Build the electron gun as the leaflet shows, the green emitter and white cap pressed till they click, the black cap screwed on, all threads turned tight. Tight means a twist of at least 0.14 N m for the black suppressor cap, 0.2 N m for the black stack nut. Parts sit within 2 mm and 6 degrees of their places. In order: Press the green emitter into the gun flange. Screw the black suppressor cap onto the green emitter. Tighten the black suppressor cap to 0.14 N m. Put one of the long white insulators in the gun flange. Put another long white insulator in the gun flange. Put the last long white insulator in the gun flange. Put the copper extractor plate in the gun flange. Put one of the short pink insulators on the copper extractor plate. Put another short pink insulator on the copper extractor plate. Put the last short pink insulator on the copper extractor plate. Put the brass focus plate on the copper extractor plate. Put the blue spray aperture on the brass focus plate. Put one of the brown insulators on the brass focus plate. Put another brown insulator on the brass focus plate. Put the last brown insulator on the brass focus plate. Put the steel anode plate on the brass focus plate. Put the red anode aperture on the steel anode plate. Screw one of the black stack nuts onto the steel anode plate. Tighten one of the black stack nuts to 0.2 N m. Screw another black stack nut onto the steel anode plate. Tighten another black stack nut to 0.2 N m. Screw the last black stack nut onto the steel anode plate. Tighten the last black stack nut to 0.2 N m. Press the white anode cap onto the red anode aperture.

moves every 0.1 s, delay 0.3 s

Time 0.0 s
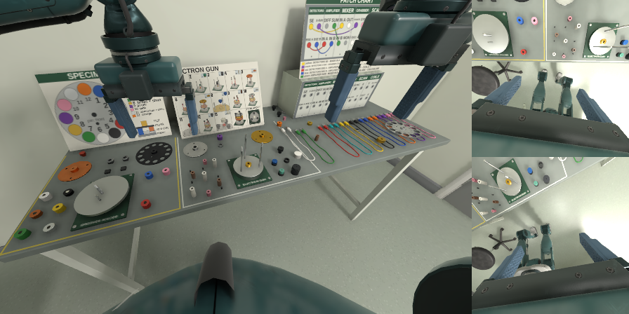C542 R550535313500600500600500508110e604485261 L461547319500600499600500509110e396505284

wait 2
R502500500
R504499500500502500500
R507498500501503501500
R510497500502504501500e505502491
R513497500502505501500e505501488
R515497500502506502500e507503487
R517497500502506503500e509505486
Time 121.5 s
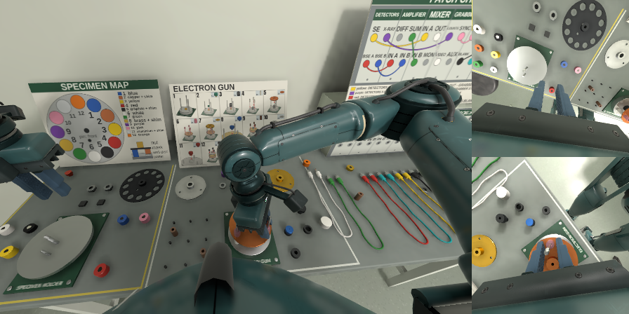C542 R514597294531594488465499406023e570533316 L405572300500600499597500525023e362534241

R500481500
R500470500
R500464500
R501468501500503500500
R502476504500509501503e509485494
R507483516501522502500
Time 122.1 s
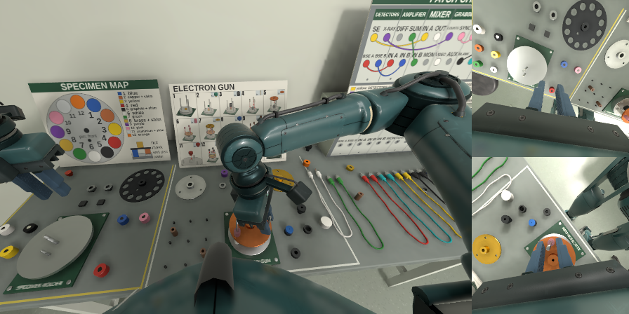C542 R514590294531594488465499406023e570529315 L405572300500600499597500525023e362534240

R512487529503535504500
R516493539504543505500
R518499545505547504504e537501484
R518504546506548503500e530502485
R517507546507548502500e525504487
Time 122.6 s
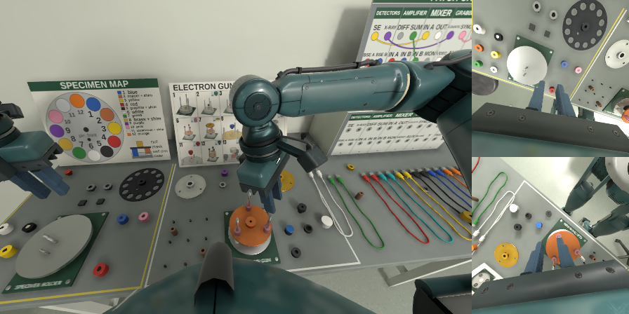C542 R517577300523596482439500421026e579523311 L405571300500600499597500525023e363534241

R517512545507548501500e521507489
R517517544507548500504e515507492
R517522542507548499500e511507494
R516527540507547498500e507509497
R514533535507547497500e503511500
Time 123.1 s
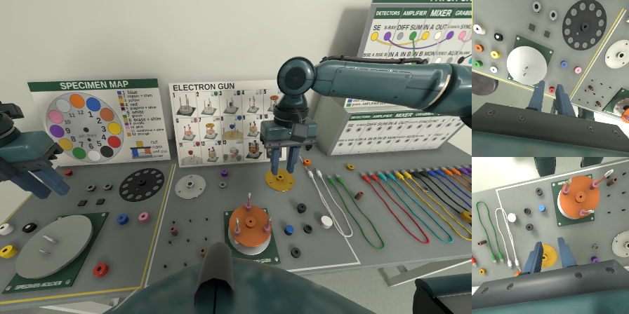C542 R527579324501598482400500496030e595525304 L405571300500600499597500525023e362534241

R512538528506546496504e500512502
R509537519505541496500e498510503
R505533511503533496500e496509504
R502523505502523497500e495505504
R501515502501514498500e496504503
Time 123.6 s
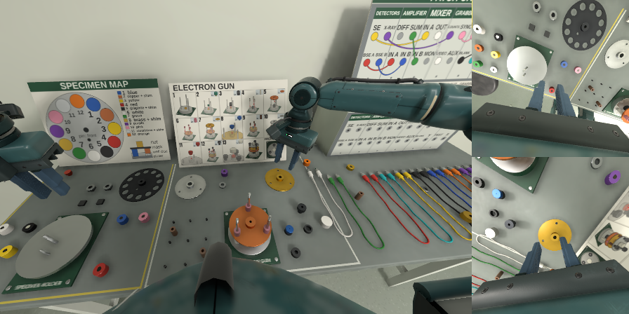C542 R535595344496600496433500574038e598530303 L405571300500600499597500525023e362534241

R500506501501507499500e499502501
hold
hold
hold
hold
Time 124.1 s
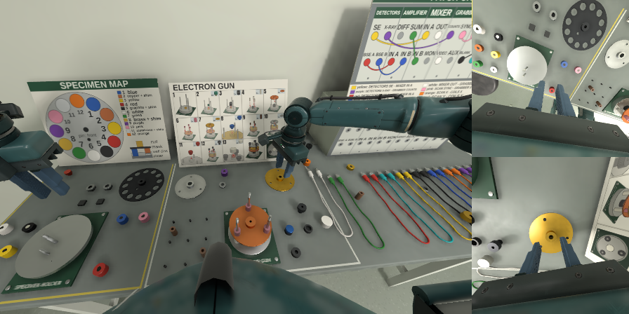C542 R537606347500600500466500594038e596533305 L405571300500600499597500525023e363534241

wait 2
R500506500
R499512500
R499517501
R499518501
R500515500
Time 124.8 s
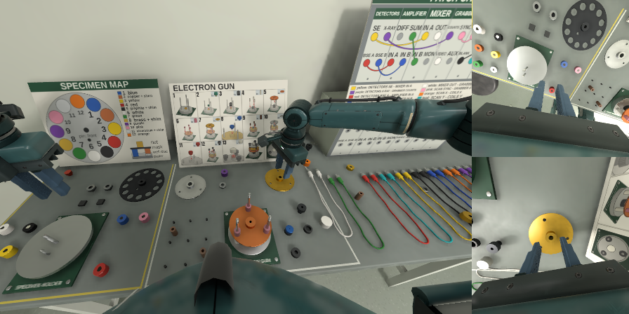C542 R537608347500600500466500594038e596534305 L405571300500600499597500525023e363534241

R499509500
R500504501
hold
R500500500
R500500500500500500462
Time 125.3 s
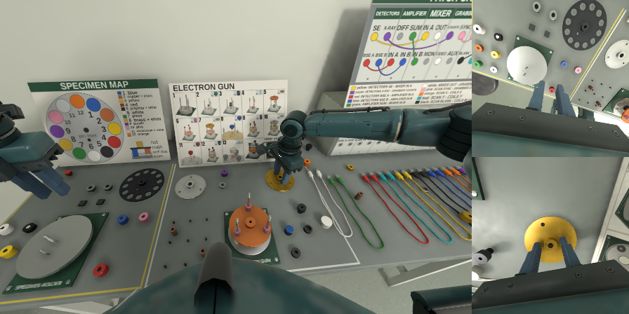C542 R536615347500600500466500594038e595537306 L405571300500600499597500525023e362534241

hold
hold
hold
hold
hold
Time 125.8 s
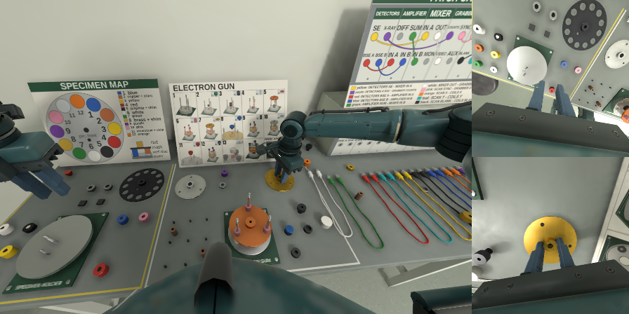C542 R537615347500600500466500594023e594538306 L405571300500600499597500525023e363534241

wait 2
R500492499
R499482498
R495467494500499500500
R491457487500498500500e503479496
R487454480500498500500e503476495
R484457474500498500500e501479496
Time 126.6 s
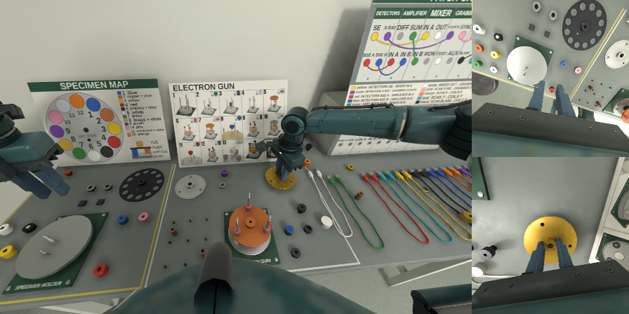C542 R536610347500600500466500594023e595536305 L405571300500600499597500525023e362534240

R481461469500498500500e497481498
R479466466500497500500e496483499
R477470463499497500500e494483500
R476473461499498500500e489483502
R475477459500498500500e486483503
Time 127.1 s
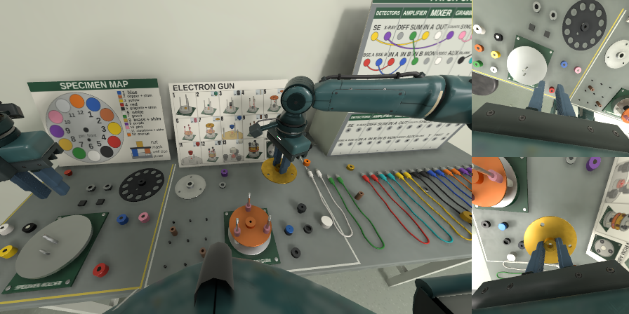C542 R528588334500600500462500592023e596526303 L405571300500600499597500525023e362534241

R474480458500497500500e483482504
R474485458
R475491459499498500500
R478499465499498500500
R483506473500498501500
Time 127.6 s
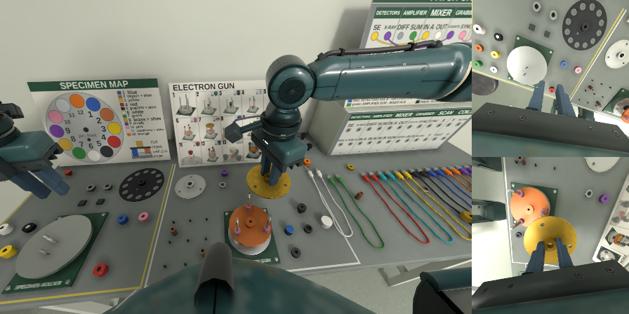C542 R515575313500600500457500591023e590516304 L405571300500600499597500525023e363534241

R489509483
R495509493
R498505498
hold
R500499500
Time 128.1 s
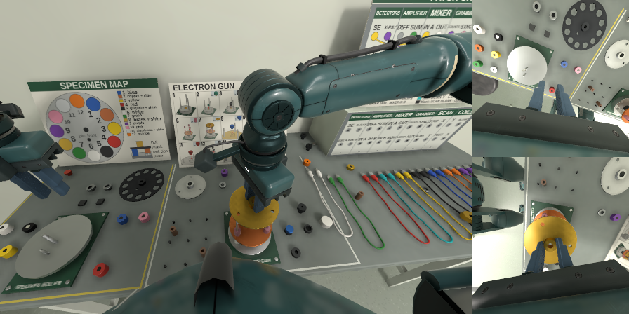C542 R505577298499600500455500589023e580513308 L405571300500600499597500525023e363534241

hold
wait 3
R500501500500499500500
R500503500
R500503500
R500502500
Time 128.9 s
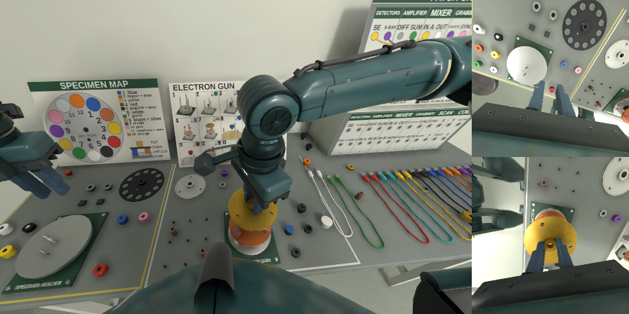C542 R505578298499600500455500589023e579514309 L405571300500600499597500525023e363534241

R500503500
R500503500
R500502500
hold
hold
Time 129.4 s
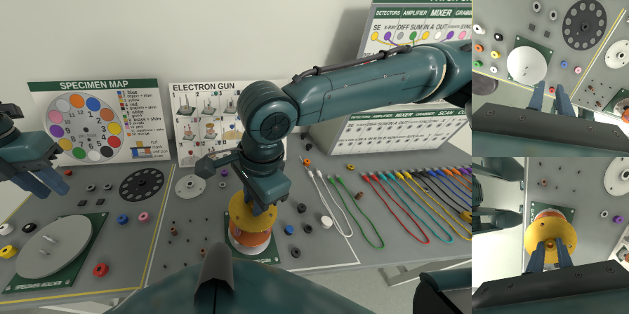C542 R505580298499600500454500589023e579515309 L405571300500600499597500525023e363534241

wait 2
R500504500
R500511499e498501501
R500518499
R500522500
R500520500
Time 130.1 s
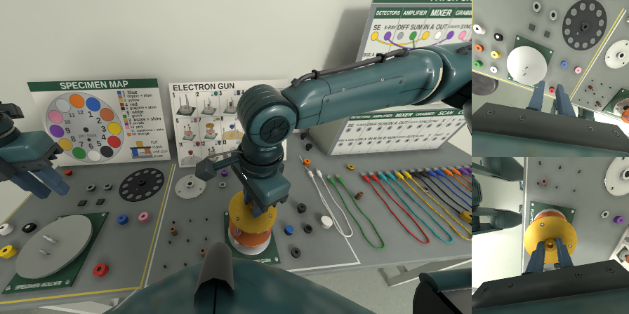C542 R505581299499600500454500589023e579516309 L405571300500600499597500525023e363534241

R500515500
R500508500
R500505500500500500510
R500502500
hold
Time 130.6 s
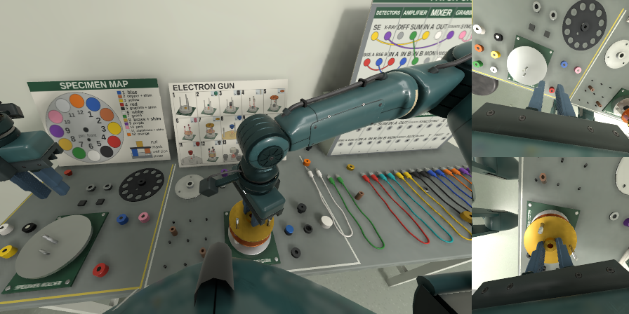C542 R505592298499600500454500589023e577520311 L405571300500600499597500525023e363534241

hold
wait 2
R500491500
R500481500
R500471500
R502467500500501500500
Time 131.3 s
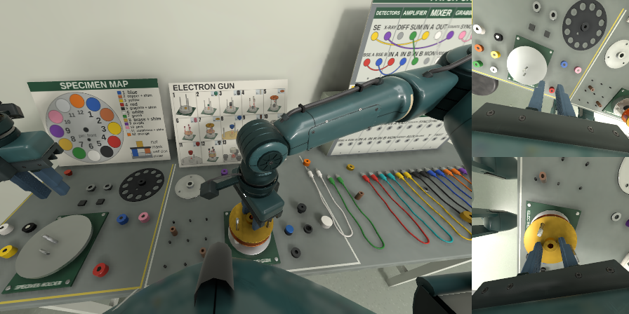C542 R505593298499600500454500589033e577521311 L405571300500600499597500525023e363534241

R508472501500505500500
R516482502500510500500e518489488
R526493502500515499500
R534502503499518499500
R537512503499519500500
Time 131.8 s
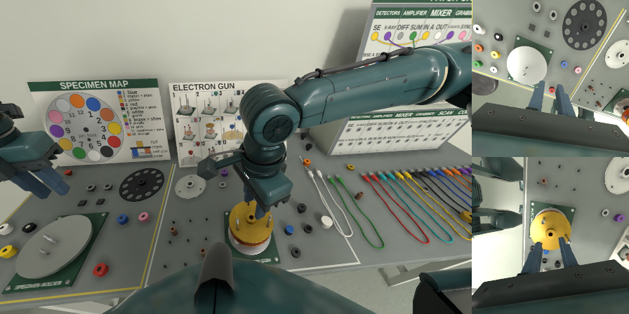C542 R507579299499600500457500590033e581515308 L405571300500600499597500525023e363534241

R535520503500520500500
R529526503500520500500
R524530503500519500500
R518534502500519500500e515514492 L500500500
R514535501500518500500e507514496
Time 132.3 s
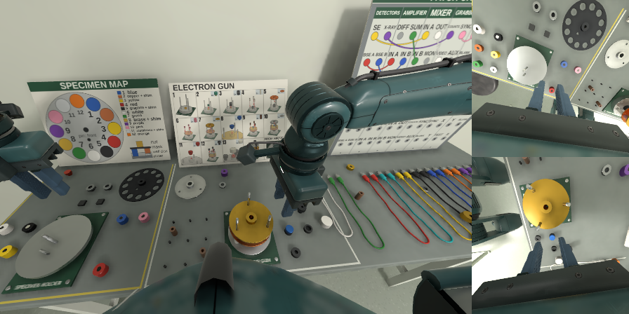C542 R523582300499600499488501599033e598517300 L405571300500600499597500525023e362534241

R508532500500516500500
R504527500500514500500
R502519501501510500500
R501511501501506500500
R500505500
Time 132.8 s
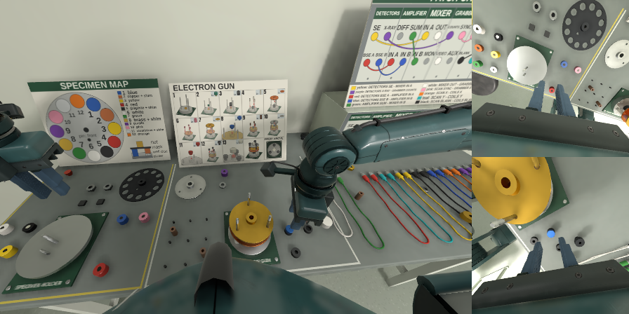C542 R533600301499600499521501598033e605526296 L405571300500600499597500525023e363534241

hold
hold
hold
hold
hold
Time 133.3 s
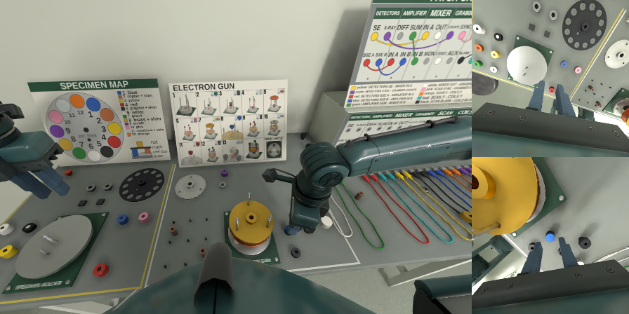C542 R533605301499600500531500595033e605529297 L405571300500600499597500525023e363534241

hold
R500505500502500500500
R500509500504500500500
R500514499506500501500
R500516500506500502500
R500514500504500501500
R500509501
R500505500
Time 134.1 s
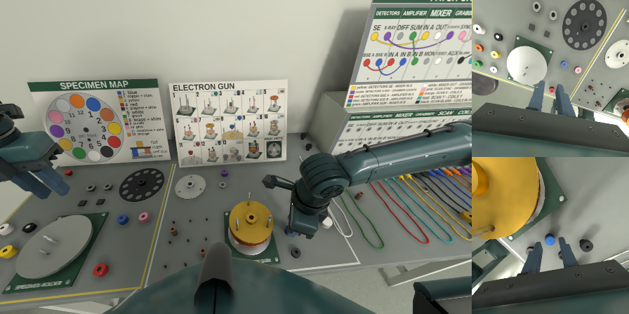C542 R533610301499600506531494595033e605531297 L405571300500600499597500525023e363534241

R500502500
hold
R500500500500500500467
hold
R500500500
hold
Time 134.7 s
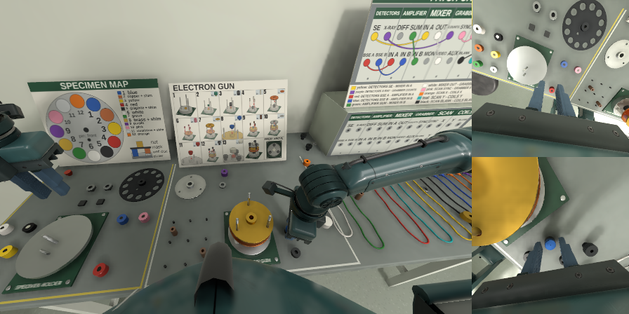C542 R533613301498600509531492595033e605534298 L405571300500600499597500525023e363534241

hold
hold
hold
hold
R500492500
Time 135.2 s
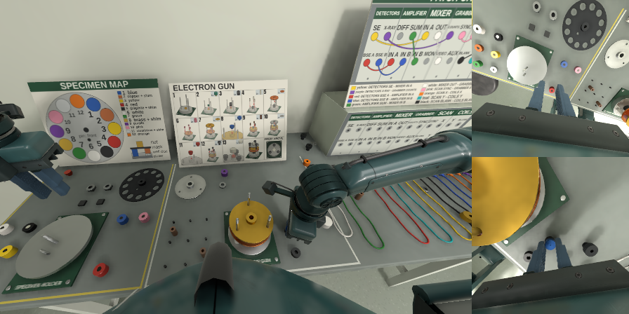C542 R533613301498600508531492595020e605534298 L405571300500600499597500525023e363534241

R500482500
R499467500e503480494
R498456499498500499500e501473494
R494450499497501499500
R489449499497501499500
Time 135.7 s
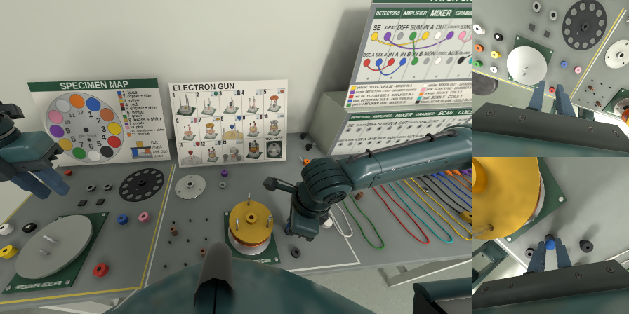C542 R533608301498600508531493595020e606532297 L405571300500600499597500525023e363534241

R480453498497501499500
R471459497497500499500
R461472497497500499500e460475520
R455487496497501500500e453480522
R458502496497501500500
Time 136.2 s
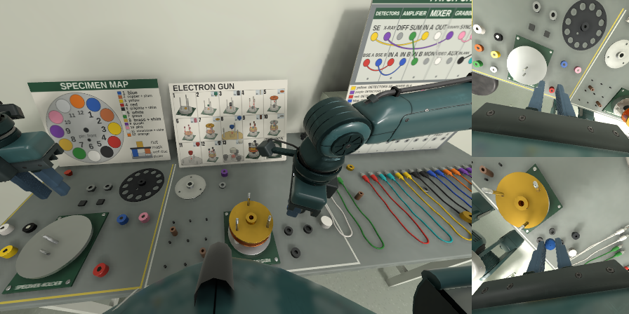C542 R526582300499600504532496595020e602518296 L405571300500600499597500525023e362534241

R467512497
R480518499499500501500
R491519500499500501500
R498516500
R500513499
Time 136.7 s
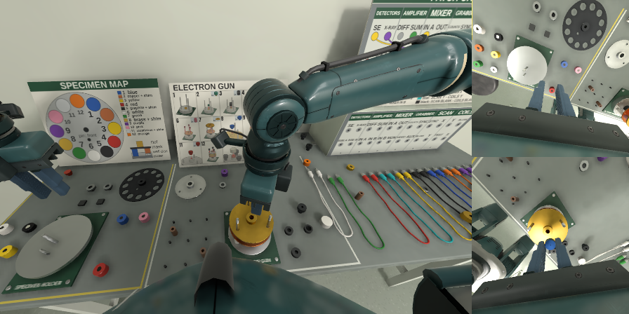C542 R507580298500600500533500594020e581511307 L405571300500600499597500525023e363534241

R500507500
hold
R500500500
hold
hold
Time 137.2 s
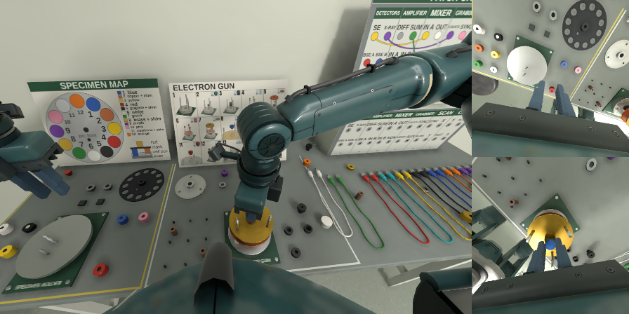C542 R505587299500600499533501594020e578515309 L405571300500600499597500525023e363534241

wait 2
R500501500
R500503500
R500504500
R500503500
R500503500
R500504500
hold
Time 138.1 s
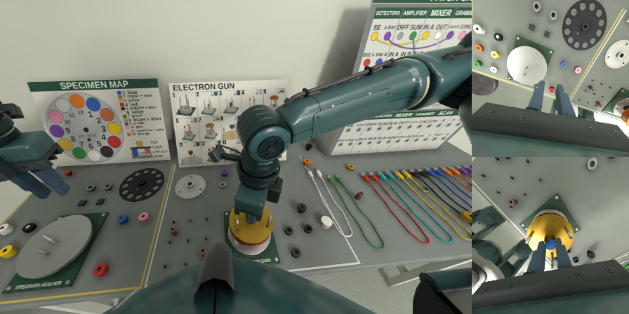C542 R505588298500600499533501594020e578515310 L405571300500600499597500525023e363534241

hold
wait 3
R500501499
R500502499
R500503500
R500503500500500500510
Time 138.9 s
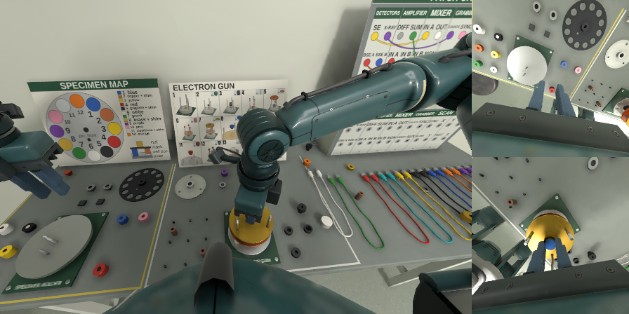C542 R505589298500600499533501594020e577516310 L405571300500600499597500525023e363534241

R500502500500500500509
hold
hold
hold
hold
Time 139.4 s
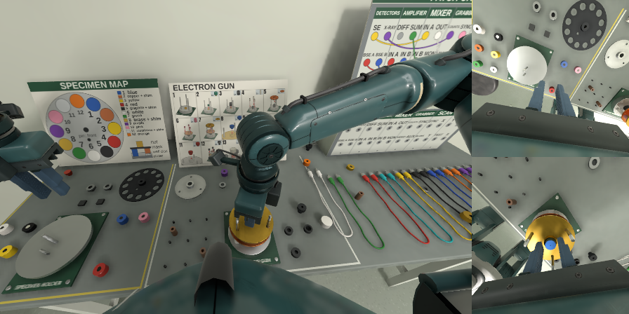C542 R505590298500600499533501594029e577517310 L405571300500600499597500525023e363534241

R500492500
R501483500500501500500
R507475502500504500500
R516473505500507500500e520486486
R529478510500511500500e533489480
R541485513500513499500e543498476
R548493515500513500500
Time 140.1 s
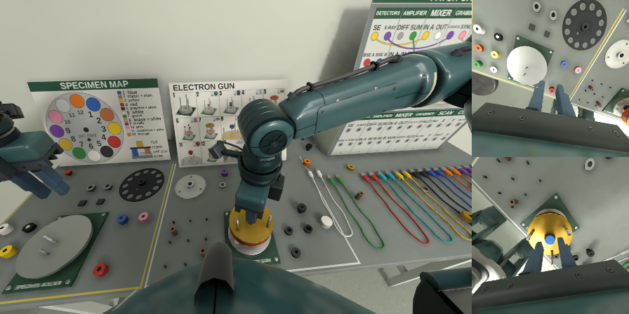C542 R507584299500600499535501594029e580514309 L405571300500600499597500525023e363534241

R550498516500513500500
R551503517500514499500
R551505516500514499500
R550508516500514499500
R550510516500514499500e530518466
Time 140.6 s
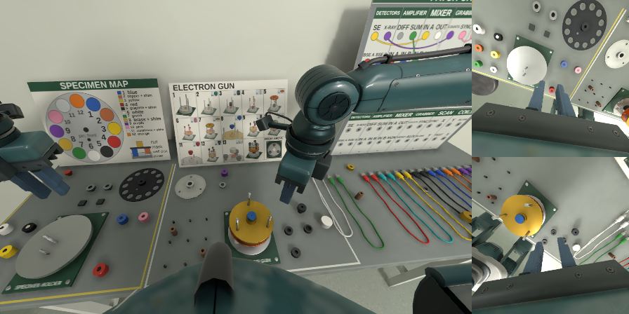C542 R527577305499600499555501584029e602515295 L405571300500600499597500525023e362534241

R550511517500514499500e525517467
R549512517500514500500e522519468
R549514517501513500500e517519471
R549516516501513499500e513516474
R548518516500514499500
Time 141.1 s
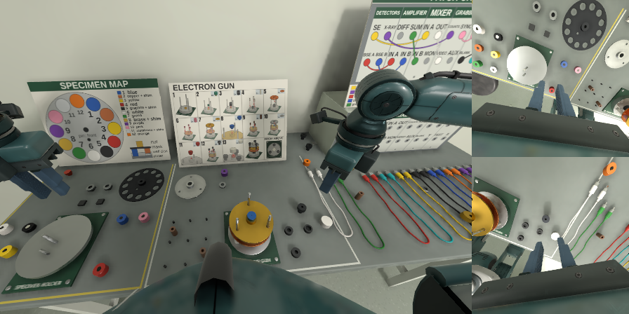C542 R554581314499600499574501567029e620525277 L405571300500600499597500525023e363534241

R546520516500514499500
R544523515500514499500
R542525514501513500500
R533525511501511500500
R524524508500509500500
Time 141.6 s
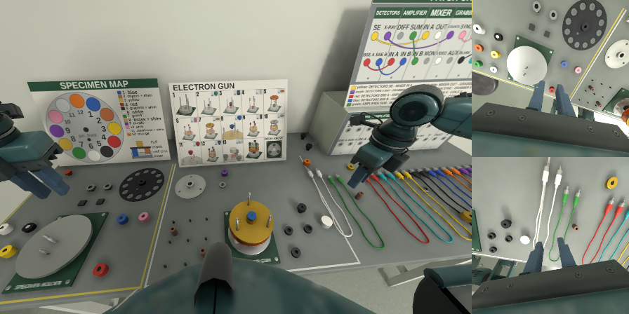C542 R580590322499600499589501546029e627534264 L405571300500600499597500525023e363534241

R513519505500507499500
R506513502
R501506501501502500500
hold
R500500500500500500500
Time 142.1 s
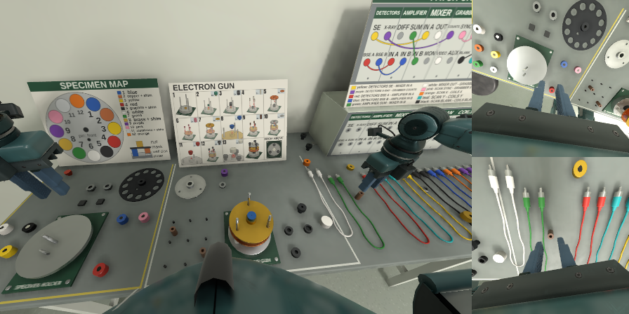C542 R596603327500600499596501528029e628537261 L405571300500600499597500525023e363534241

hold
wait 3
R499504500
R498509501
R498514501
R499515501
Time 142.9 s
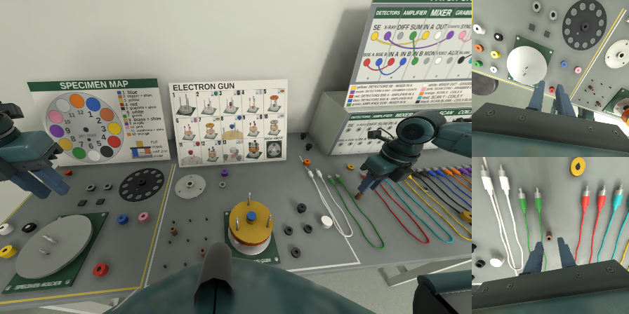C542 R596604327500600500596500527029e628537261 L405571300500600499597500525023e363534241

R500512500
R500508500
hold
hold
hold
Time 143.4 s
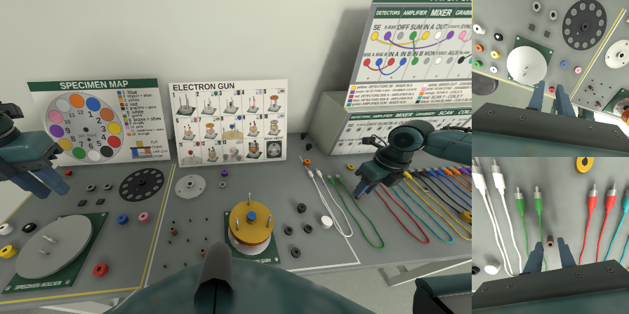C542 R596610328500600500596500527029e628538262 L405571300500600499597500525023e363534241

R500500500500500500471
hold
hold
hold
hold
hold
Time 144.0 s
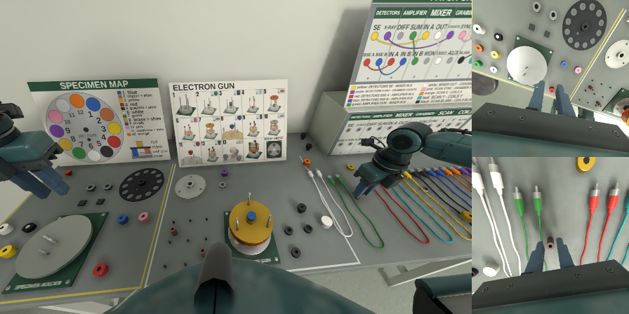C542 R596611328500600500596500527020e628538263 L405571300500600499597500525023e363534241

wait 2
R499492499
R496483498
R487472494
R477466490
R468465487
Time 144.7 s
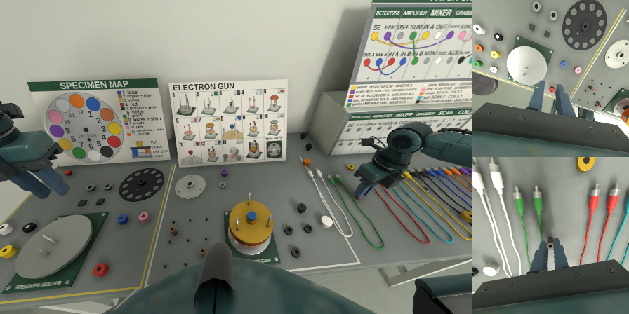C542 R596610327500600500596500527013e628538262 L405571300500600499597500525023e363534241

R462469485e497489507
R458472483
R457475482500501500500
R456478481
R456480481
